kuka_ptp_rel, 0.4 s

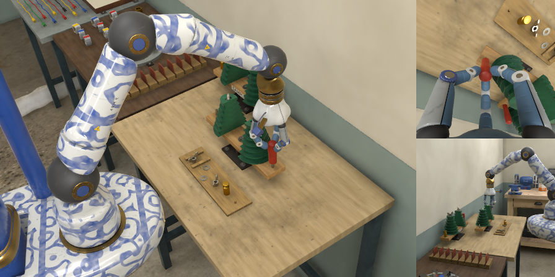R joints -22 31 -13 94 8 56 -105, 541 100 145, 1 0 -100, -36 93 0, 19, tips 0 -18 146, 15 9 146, -14 8 146. Torso joints 534. Base. Camera 257 -822 1040, 10 74 -67, 97 -21 -10

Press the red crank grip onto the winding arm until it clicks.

PTP_REL {A1 0.18, A2 0.76, A3 0.25, A4 0.46, A5 0.15, A6 -1.23, A7 -0.10}
GRIP(3.6)
